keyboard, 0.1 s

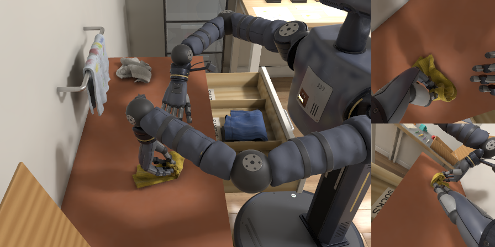R -17 756 938, -1 100 -7, -18 -8 -98, 30, tips 55 104 74, 27 144 97, 4 154 102, -18 145 97, -40 123 85. L -47 750 733, 71 69 13, 68 -72 12, 1, tips 12 -38 124, 21 -53 126, 4 -56 126, -13 -48 122, -28 -49 109. Base. Camera 1550, 0 63 77, 100 0 0

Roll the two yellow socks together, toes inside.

R> x1 L> a2 l1 x1
